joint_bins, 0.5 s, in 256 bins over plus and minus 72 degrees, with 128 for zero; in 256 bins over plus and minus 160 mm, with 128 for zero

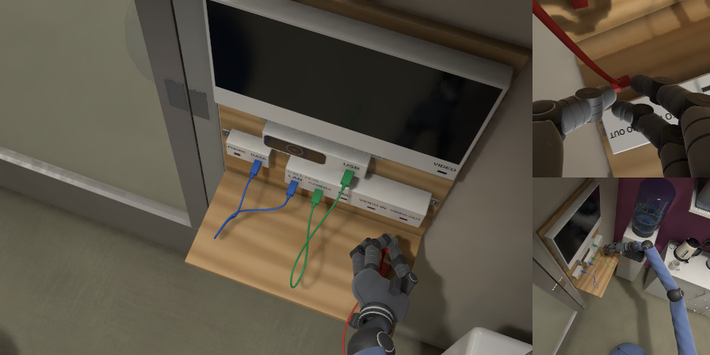R joints 89 8 -56 52 -62 5 -3, 1080 224 143, 31 81 -49, -77 52 37, 4, tips 0 -17 175, 15 18 178, -15 0 174. Torso joints 382. Base. Camera 804 -200 1398, 4 43 -90, 100 -8 1

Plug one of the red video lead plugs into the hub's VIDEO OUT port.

135 124 127 113 124 136 124 0 128 126 129 128 128 128 128 130 129 128 128 128 128
